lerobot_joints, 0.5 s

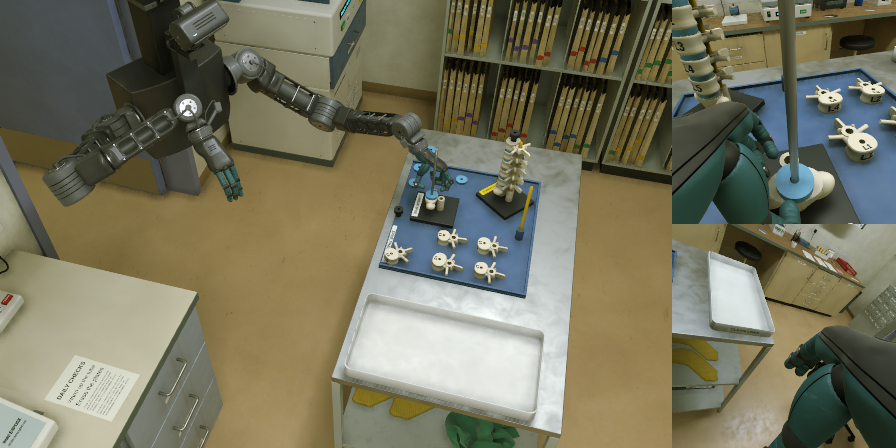R joints 113 50 -79 121 81 -98 76, 462 -149 356, 3 2 -100, 99 -12 3, 96, tips 15 -12 123, 21 106 124, 4 106 125, -13 107 122. L joints 38 34 -6 75 34 -67 41, 709 440 85, 26 -40 -88, -82 -57 1, 30, tips 16 -16 107, 16 -78 108, 6 -44 74, -10 -41 65. Torso joints 314. Base. Camera 1651 -862 1604, -50 47 -72, 70 72 -2
{"right_j1.pos": 113.4, "right_j2.pos": 49.8, "right_j3.pos": -78.6, "right_j4.pos": 121.3, "right_j5.pos": 80.7, "right_j6.pos": -97.5, "right_j7.pos": 76.2, "right_grip.pos": 100, "right_thumb_x.pos": 14.9, "right_thumb_y.pos": -12.0, "right_thumb_z.pos": 123.1, "right_index_x.pos": 21.1, "right_index_y.pos": 105.6, "right_index_z.pos": 124.2, "right_middle_x.pos": 3.9, "right_middle_y.pos": 106.3, "right_middle_z.pos": 125.3, "right_ring_x.pos": -12.6, "right_ring_y.pos": 106.7, "right_ring_z.pos": 121.6, "left_j1.pos": 38.0, "left_j2.pos": 34.0, "left_j3.pos": -5.9, "left_j4.pos": 74.6, "left_j5.pos": 34.2, "left_j6.pos": -67.2, "left_j7.pos": 40.6, "left_grip.pos": 31, "left_thumb_x.pos": 15.7, "left_thumb_y.pos": -15.8, "left_thumb_z.pos": 106.9, "left_index_x.pos": 15.9, "left_index_y.pos": -77.6, "left_index_z.pos": 107.6, "left_middle_x.pos": 6.2, "left_middle_y.pos": -43.5, "left_middle_z.pos": 73.9, "left_ring_x.pos": -10.2, "left_ring_y.pos": -40.5, "left_ring_z.pos": 65.4, "t1.pos": 314.4, "forward.pos": 0.0, "left.pos": 0.0, "turn_left.pos": 0.0}

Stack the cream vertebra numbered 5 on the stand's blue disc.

{"right_j1.pos": 113.5, "right_j2.pos": 49.8, "right_j3.pos": -78.6, "right_j4.pos": 121.3, "right_j5.pos": 80.7, "right_j6.pos": -97.5, "right_j7.pos": 76.2, "right_grip.pos": 100, "right_thumb_x.pos": 14.9, "right_thumb_y.pos": -12.0, "right_thumb_z.pos": 123.1, "right_index_x.pos": 21.1, "right_index_y.pos": 105.6, "right_index_z.pos": 124.3, "right_middle_x.pos": 3.9, "right_middle_y.pos": 106.3, "right_middle_z.pos": 125.3, "right_ring_x.pos": -12.6, "right_ring_y.pos": 106.7, "right_ring_z.pos": 121.6, "left_j1.pos": 24.7, "left_j2.pos": 42.3, "left_j3.pos": 4.9, "left_j4.pos": 88.7, "left_j5.pos": 42.2, "left_j6.pos": -72.3, "left_j7.pos": 39.9, "left_grip.pos": 31, "left_thumb_x.pos": 15.3, "left_thumb_y.pos": -15.8, "left_thumb_z.pos": 106.6, "left_index_x.pos": 15.8, "left_index_y.pos": -77.6, "left_index_z.pos": 107.6, "left_middle_x.pos": 6.2, "left_middle_y.pos": -43.5, "left_middle_z.pos": 74.3, "left_ring_x.pos": -10.2, "left_ring_y.pos": -40.6, "left_ring_z.pos": 65.4, "t1.pos": 314.4, "forward.pos": 0.1, "left.pos": 0.0, "turn_left.pos": 0.0}
